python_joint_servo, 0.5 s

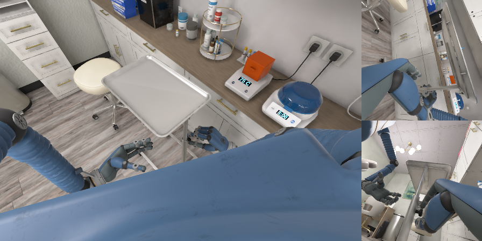R joints 32 28 61 36 -115 95 19, 504 -203 603, 48 81 -32, 31 18 93, 22, tips 26 41 198, 28 108 199, 11 70 119, -18 65 106. L joints 69 11 3 83 -78 86 98, 437 66 710, -20 -97 12, -90 23 38, 154, tips 26 17 196, 37 -167 199, 7 -168 200, -22 -169 194. Torso joints 317. Head -16 56. Camera 87 -21 1469, 54 -15 -83, -27 -96 0
right.servo_j([0.554, 0.485, 1.067, 0.629, -2.014, 1.660, 0.327])
right.gripper.move(0.022)
right.move_thumb(0.026, 0.041, 0.198)
right.move_index(0.028, 0.108, 0.199)
right.move_middle(0.011, 0.070, 0.119)
right.move_ring(-0.018, 0.065, 0.106)
left.servo_j([1.196, 0.195, 0.057, 1.449, -1.354, 1.509, 1.713])
left.gripper.move(0.154)
left.move_thumb(0.026, 0.017, 0.196)
left.move_index(0.037, -0.167, 0.199)
left.move_middle(0.007, -0.168, 0.200)
left.move_ring(-0.022, -0.169, 0.194)
torso.move(0.317)
head.move(-0.278, 0.970)

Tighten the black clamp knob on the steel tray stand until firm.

right.servo_j([0.560, 0.492, 1.065, 0.647, -2.015, 1.655, 0.319])
right.gripper.move(0.020)
right.move_thumb(0.026, 0.045, 0.198)
right.move_index(0.028, 0.105, 0.200)
right.move_middle(0.011, 0.070, 0.120)
right.move_ring(-0.018, 0.064, 0.106)
